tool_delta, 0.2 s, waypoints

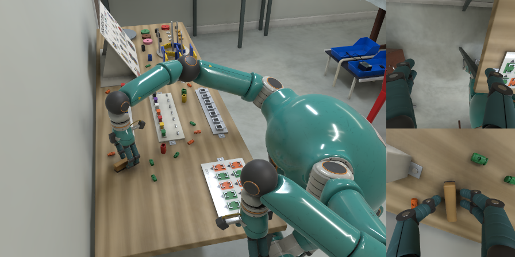R -230 814 875, 0 100 1, 67 1 -75, 36, tips 0 -28 146, 12 26 147, -12 26 146. L 128 725 474, 1 100 0, -20 0 98, 126, tips 0 75 145, 12 -74 147, -12 -74 147. Base. Camera 1640, 0 61 79, 100 0 0

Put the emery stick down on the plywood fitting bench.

R500500485500500500501t500499500i500501500m500500500 L500500500
